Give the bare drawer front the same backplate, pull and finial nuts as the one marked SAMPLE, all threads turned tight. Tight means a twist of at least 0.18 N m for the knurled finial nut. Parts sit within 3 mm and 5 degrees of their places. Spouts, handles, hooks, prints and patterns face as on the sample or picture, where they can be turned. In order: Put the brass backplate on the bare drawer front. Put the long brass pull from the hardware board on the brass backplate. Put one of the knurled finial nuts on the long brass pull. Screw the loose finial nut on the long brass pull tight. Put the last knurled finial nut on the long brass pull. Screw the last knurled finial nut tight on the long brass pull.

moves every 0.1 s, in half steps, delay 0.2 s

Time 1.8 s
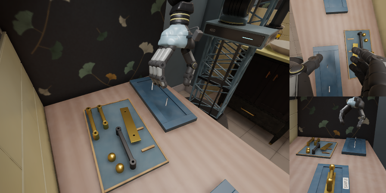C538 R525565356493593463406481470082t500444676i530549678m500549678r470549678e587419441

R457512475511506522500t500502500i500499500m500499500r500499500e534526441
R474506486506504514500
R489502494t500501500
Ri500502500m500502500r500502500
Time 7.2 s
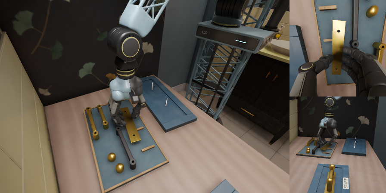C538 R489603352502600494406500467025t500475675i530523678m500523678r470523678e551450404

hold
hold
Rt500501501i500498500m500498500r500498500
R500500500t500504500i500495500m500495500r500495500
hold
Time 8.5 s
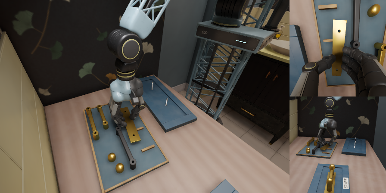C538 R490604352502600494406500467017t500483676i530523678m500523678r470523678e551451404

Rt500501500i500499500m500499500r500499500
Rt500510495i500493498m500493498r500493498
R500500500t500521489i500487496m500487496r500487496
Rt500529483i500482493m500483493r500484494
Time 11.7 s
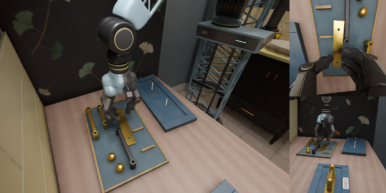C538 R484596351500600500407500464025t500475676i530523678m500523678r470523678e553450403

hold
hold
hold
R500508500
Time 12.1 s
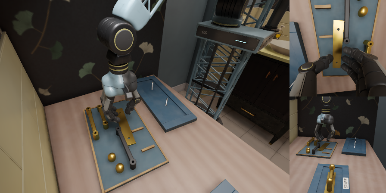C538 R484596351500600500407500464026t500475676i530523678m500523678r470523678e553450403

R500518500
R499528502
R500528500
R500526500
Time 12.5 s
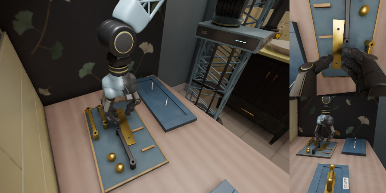C538 R484599351500600500407500464026t500475676i530523678m500523678r470523678e552452402

R500524500
R502524501
R502520501
R500512500
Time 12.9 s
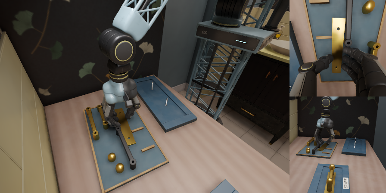C538 R484604351500600500407500464026t500475676i530523678m500523678r470523678e551455401

hold
hold
R500500500t500501500i500499500
R500498500t500504500i500496500
Ri500501500
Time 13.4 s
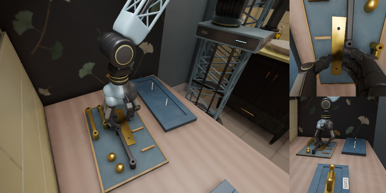C538 R484606351500600500407500464026t500475676i530523678m500523678r470523678e551456400

Rt500504500i500501500
Rt500505500
R500498500t500505500
Rt500505500
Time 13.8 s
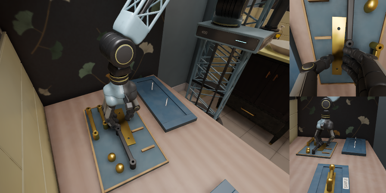C538 R484605351500600500407500464023t500478676i530524678m500524678r470524678e551456401

Rt500505500
Rt500505500
Rt500505500
R499500502t500505500
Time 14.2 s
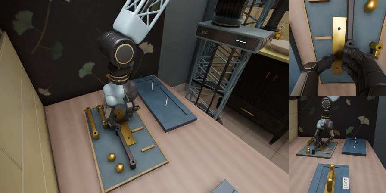C538 R484605351500600500407500464018t500482676i530524678m500524678r470524678e551456401

Rt500505500
Rt500510495i500495498m500494498r500494498
Rt500520489i500489496m500488496r500488496
R500500500t500528483i500484495m500483494r500483494
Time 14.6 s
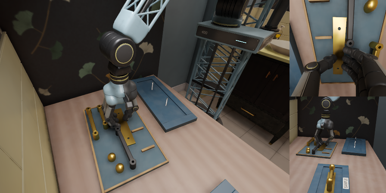C538 R484605351500600500407500464014t500486676i530523678m500523678r470524678e551456401

R500498500
hold
hold
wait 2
R500496500
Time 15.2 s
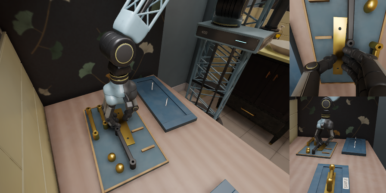C538 R484605351500600500407500464013t500486676i530523678m500523678r470523678e551455401

R500494500
R500486500
R500476500
R500458500
R500446500
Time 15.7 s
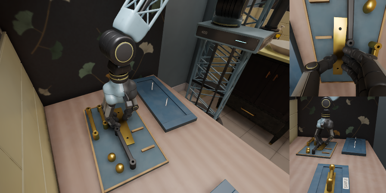C538 R483603351500600500407500464013t500486676i530523678m500523678r470523678e551454401

R500444500
R500454500t500522487m500493497
Rt500518490i500496499m500491498r500484495
Rt500516491m500488497r500494499
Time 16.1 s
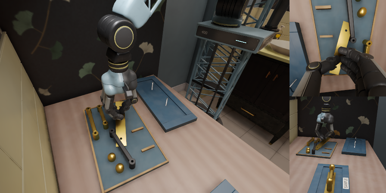C538 R484592351500600500407500464000t500499670i530508673m500517675r470511674e554448404

Rt500488507i500509506m500504503r500510506
Rt500489507i500507506m500499502r500508506
Ri500503504m500497501r500503504
Ri500497501m500495500r500497501
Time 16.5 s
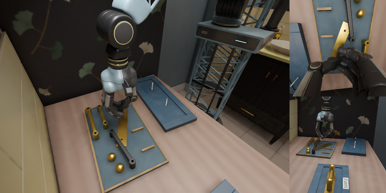C538 R484592351500600500407500464001t500495673i530512677m500520678r470513677e554448404

Ri500495500m500495500r500495500
R500500500500502500500i500495500m500495500r500495500
R502504501500506500500m500495500r500496500e507504490
R504508502501512498500m500495500e516510479
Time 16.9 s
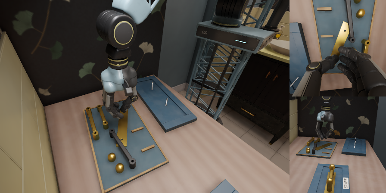C538 R484592351500600500407500464000t500491676i530508678m500514678r470509678e554448404

R504510500501516498500m500494500e522514471
R504508497503520499500t500504498i500498499m500497499r500497499e528518465
R503506495503524499500t500507497i500496498m500496498r500496498e534520461
R502504492500524500500t500503499i500499500m500499499r500499500e538520459
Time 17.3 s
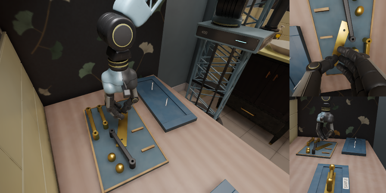C538 R484594351501600501403501474000t500490676i530506678m500511679r470506678e558450399

R501500489499522502500e539518462
R499496488499518502500i500501500m500498499e536516467
R501496489499514502500e527514474
R499496493499510502500e518508483
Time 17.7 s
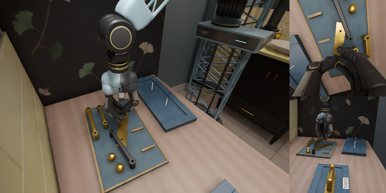C538 R485594349501600501401501489000t500492676i530505678m500512679r470505678e565454391

hold
hold
hold
hold
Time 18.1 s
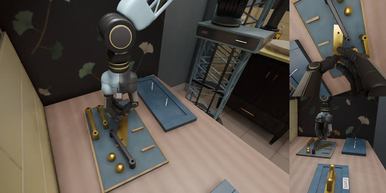C538 R484593348500600500400500494000t500492676i530505677m500512679r470505678e568455389

hold
R500508500
R500516500t500499500i500503501m500500499r500503500
R500520500t500491500i500511501m500506499r500511500
R500518500t500484500i500517501m500510500r500516500
R500518500t500485500i500515500m500510500r500515500
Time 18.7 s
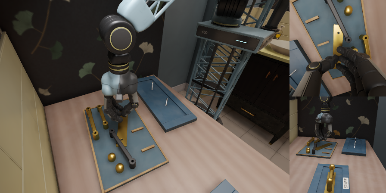C538 R484595348500600500400500494000t500491676i530507678m500513678r470507678e567456388

R500520500
R500520500
R499520502
R499520502
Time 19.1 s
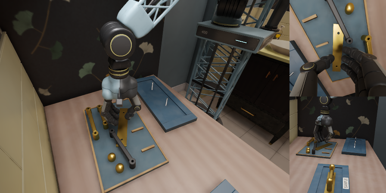C538 R484599348500600500400500494023t500476676i530523678m500523678r470523678e566459388

R499524502
R500524500
R502522501
R500512500
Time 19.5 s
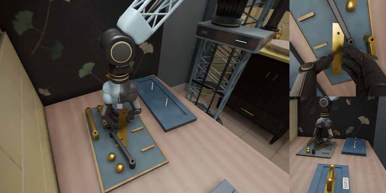C538 R484604348500600500400500494025t500475676i530524678m500523678r470524678e565462387

hold
Rt500499500
hold
hold
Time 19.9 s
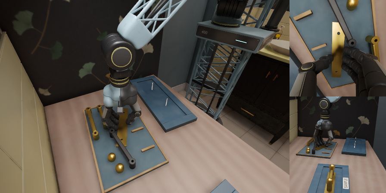C538 R484606348500600500400500494024t500476675i530523678m500523678r470523678e564462387

hold
Rt500505499i500498500m500498500r500498500
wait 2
Ri500497499m500497499r500497499
Rt500504499
R502504505
R503504515
R506504523
R506504528
R507504529t500503499i500498500m500498500r500498500
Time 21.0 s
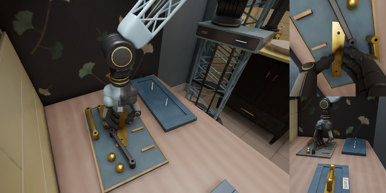C538 R485605349500600500400500494020t500478675i530522677m500522677r470522677e564461388

R506504531t500504499i500497500m500497500r500498500
R507506529t500504499r500497500
R507506529t500504499i500497499m500497499e503492504
R507506522t500505499m500497499r500497499
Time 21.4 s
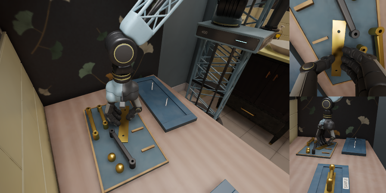C538 R485605355500600500400500494016t500481674i530520677m500520677r470520677e564458390

R504506514t500503500i500498500m500498500r500498500
Rt500501500i500500501m500500501r500499500
Rt500499500i500501500r500501500
Rt500498500i500501500m500501500
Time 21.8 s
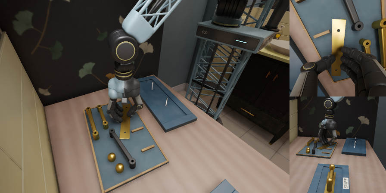C538 R486605358500600500400499494014t500481674i530519677m500519677r470519677e564457390

Rt500497501i500502501
R502506508m500502501
R504506514
R504506514
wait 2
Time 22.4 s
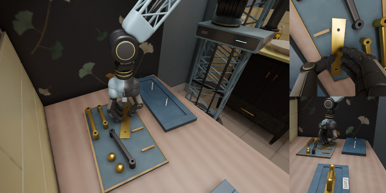C538 R486605359500600500400500494016t500480675i530520678m500520678r470520677e564456391

hold
Rt500497501m500501500r500501501
Rt500495501i500502500m500503500r500502501
Rt500493501i500504500m500505500r500504500
R504502502t500492501i500505500r500504500
R502492501t500492501i500504500r500504500
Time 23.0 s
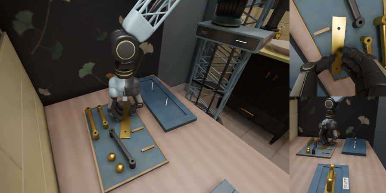C538 R486605360500600500400500494021t500479674i530522678m500523678r470522678e564456391

R501478498t500494501i500503500
R501460494t500498501i500501500r500501500
R502448488
R501444480t500501500
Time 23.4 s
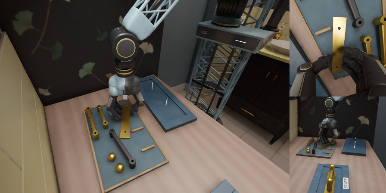C538 R487602360500600500400500494031t500471676i530526678m500525678r470526678e565453391

R501446478
R500458482
R501472489
R501486494
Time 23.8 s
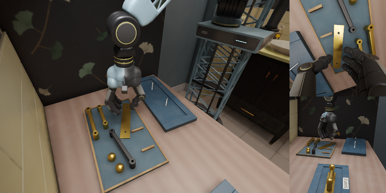C538 R487591356500600500400500494030t500472676i530526678m500525678r470526678e569449392

hold
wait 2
Rt500497501i500505502m500504501r500505502
Rt500482506i500521504m500519505r500523504
Rt500458506i500555502m500541505r500556502
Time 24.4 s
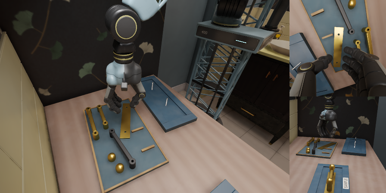C538 R487589355500600500400500494030t500472676i530526678m500525678r470526678e570448393

Rt500443500i500581485m500554500r500581485
Rt500456496i500565481m500545495r500564481
Ri500534484r500534484
Rt500485495i500516489r500516489
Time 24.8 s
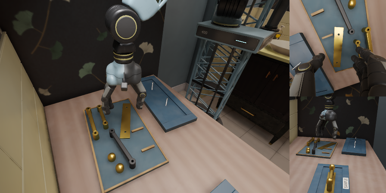C538 R487589355500600500400500494123t500427682i530595676m500573683r470595676e570448392

Ri500513490r500513490
Rt500496498
R500500500500496500500t500503499m500497500
R500500500500486500500t500507500m500493500
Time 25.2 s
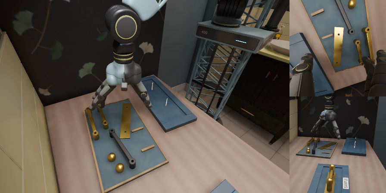C538 R487589355500600500400500494152t500407676i530622660m500590678r470622660e570448392

R500500500500472500500t500509499m500491500
R499500502499458497500t500510499m500490499
R499500502499444497500t500509499m500490499e483494516
R499502502498434499500t500508500m500490500
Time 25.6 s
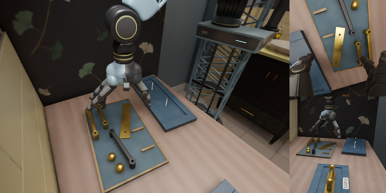C538 R487589355500600500402500480141t500416677i530625657m500581679r470625657e568447394

R502502501500430500500t500507500m500490500
R501502503500428500500t500506500m500490500
R499500502499426497500t500507500m500489500
R500500500499426497500t500507499m500489500
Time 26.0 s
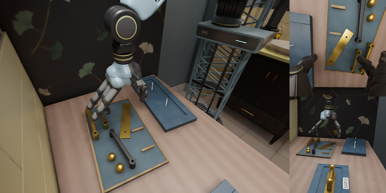C538 R487590355501600500421501439118t500426676i530625657m500568678r470625657e563445398

R500500500499428497500t500508499m500489500
R500502500498428499500t500508500m500489500
R499502502496428498500t500509500m500489497
R501502503496426498500t500509500m500488492
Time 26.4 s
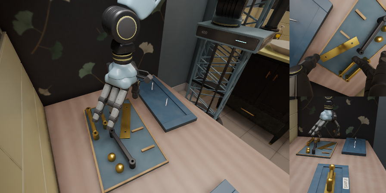C538 R487590355502600501462501407097t500434676i530625657m500554678r470625657e557444404

R501502503497426496500t500509500m500489488e474500523
R500502500499428497500t500509500m500490486
R500502500498428499500t500509499m500496492
R500502500496428498500t500510495m500496495
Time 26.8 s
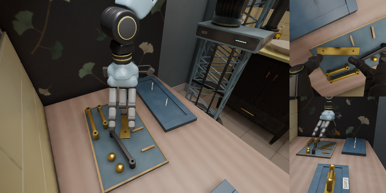C538 R487590356504600500514500401071t500444676i530625657m500538668r470625657e552444409

R501500503496426498500t500511490m500496498
R499502502496426498500t500511485
R502504501496428498500t500510486
R500506500496428498500t500506495m500497499
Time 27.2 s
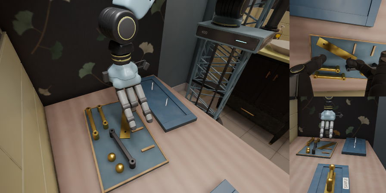C538 R487591356504600500561498421052t500457669i530625657m500533661r470625657e546444415

R500514500496428498500t500500504i500498502m500493497r500498502
R500524500496428498500t500496502i500500499m500501500r500500499
R500530500496432500500t500500497
R500530500496440500500t500503495i500501499m500504501r500501499
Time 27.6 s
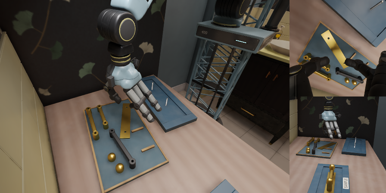C538 R487593356505600501592496462041t500464662i530624658m500528659r470624657e540447420

R502526501496454500500t500502499i500502498m500496499r500502498
R500518500498468499500t500499500i500504496m500501500r500504496e489514503
R500510500498480499500m500499500
Rt500503498i500502498m500496499r500502498
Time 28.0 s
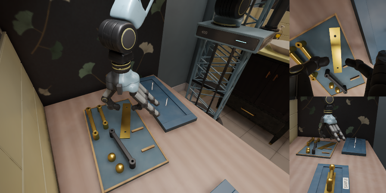C538 R487599356505600500600495500041t500465659i530621661m500529659r470621660e535450422

Rt500506497i500499501m500490496r500499501
Rt500500499i500505495m500502501r500505496
Rt500501501m500505502
R500502500t500499501i500505496m500507502
